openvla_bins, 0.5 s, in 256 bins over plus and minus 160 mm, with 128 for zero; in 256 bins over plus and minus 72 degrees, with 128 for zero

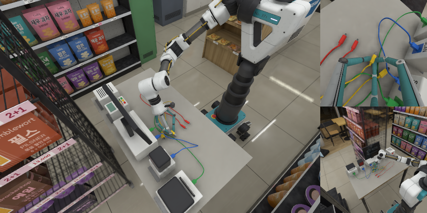R 62 141 872, 41 80 43, -73 57 -37, 8, tips 0 -14 198, 6 7 197, -5 7 197. Base. Camera 801, -6 -60 -80

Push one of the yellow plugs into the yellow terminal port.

129 128 128 128 128 128 19 128 127 128 128 128 127 127 128 128 128 128 128
